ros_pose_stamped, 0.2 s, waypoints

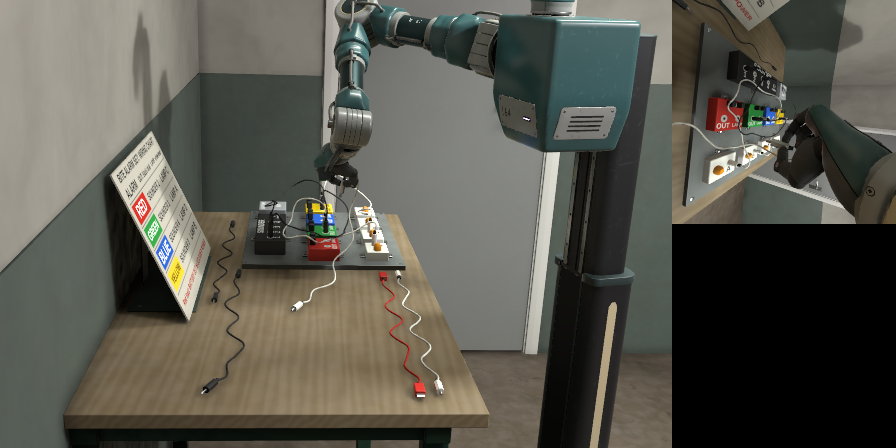R 307 -353 172, -54 -39 -74, 59 -81 -1, 1, tips 18 35 106, 19 56 108, 6 45 63, -10 43 56, -22 42 51. Base. Camera 774 1262 591, -26 -92 -29, -97 26 3
pose: {position: {x: 0.3067, y: -0.3533, z: 0.1717}, orientation: {x: 0.888, y: 0.290, z: -0.341, w: 0.108}}
gripper: {position: 0.0007}
thumb: {thumb_x: 0.0175, thumb_y: 0.0346, thumb_z: 0.1060}
index: {index_x: 0.0185, index_y: 0.0559, index_z: 0.1081}
middle: {middle_x: 0.0064, middle_y: 0.0448, middle_z: 0.0627}
ring: {ring_x: -0.0101, ring_y: 0.0431, ring_z: 0.0562}
little: {little_x: -0.0221, little_y: 0.0420, little_z: 0.0513}
base: {forward: 0.0000, left: 0.0000, turn_left: 0.000}

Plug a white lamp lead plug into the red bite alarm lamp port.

pose: {position: {x: 0.3142, y: -0.3872, z: 0.1509}, orientation: {x: 0.846, y: 0.294, z: -0.419, w: 0.149}}
gripper: {position: 0.0000}
thumb: {thumb_x: 0.0177, thumb_y: 0.0403, thumb_z: 0.1033}
index: {index_x: 0.0195, index_y: 0.0501, index_z: 0.1052}
middle: {middle_x: 0.0063, middle_y: 0.0448, middle_z: 0.0626}
ring: {ring_x: -0.0103, ring_y: 0.0428, ring_z: 0.0563}
little: {little_x: -0.0217, little_y: 0.0420, little_z: 0.0512}
